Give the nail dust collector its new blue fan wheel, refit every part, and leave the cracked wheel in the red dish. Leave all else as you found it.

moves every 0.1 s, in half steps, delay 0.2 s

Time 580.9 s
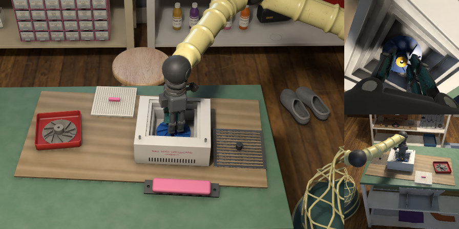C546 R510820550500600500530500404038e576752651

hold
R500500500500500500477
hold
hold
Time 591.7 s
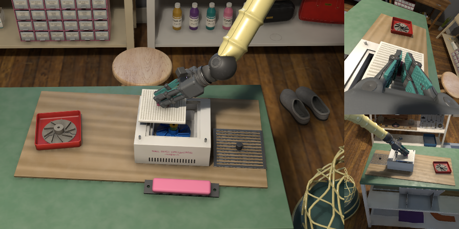C546 R506800553422562503503500600011e612683618

R513514490
R504508495
hold
hold
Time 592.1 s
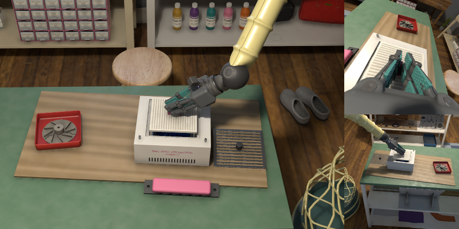C546 R510802550422563502503500600011e612683615

hold
R499500502
hold
hold
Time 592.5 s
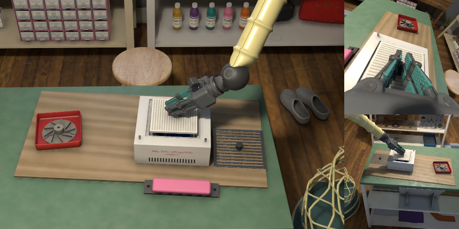C546 R510802550422563502503500600011e612683615

hold
R501504503504502495500
R503510503508502490500
R502510501
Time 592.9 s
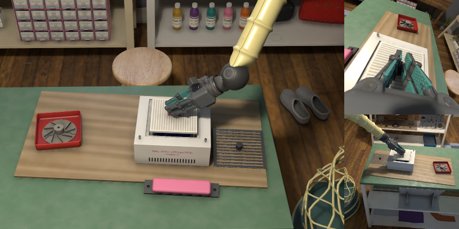C546 R510803551424565504503498600011e612683614

R500510500503502497500
R494508498
R492504493499500502500
R496506494496500505500
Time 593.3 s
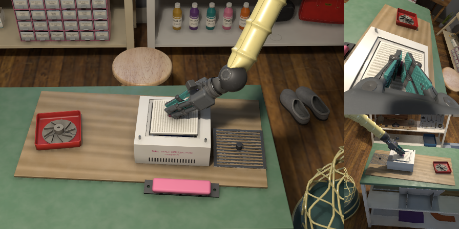C546 R509805550425566506504495600011e612683611

R500508500493500506500
R501510503493500506500
R502510501
R503512499499500502500
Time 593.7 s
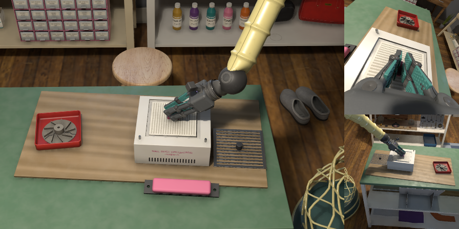C546 R509807550423564503504500600011e609685614

R504514502e493506497
R501514503e494506498
R499510502e494506498
hold
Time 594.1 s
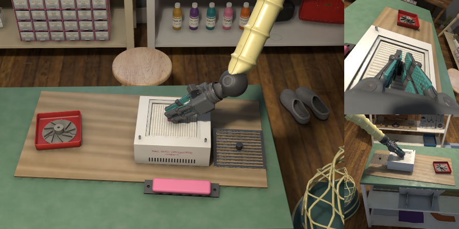C546 R510810550422563503504500600011e608687614

hold
hold
hold
R500504500
R500508500500500500523
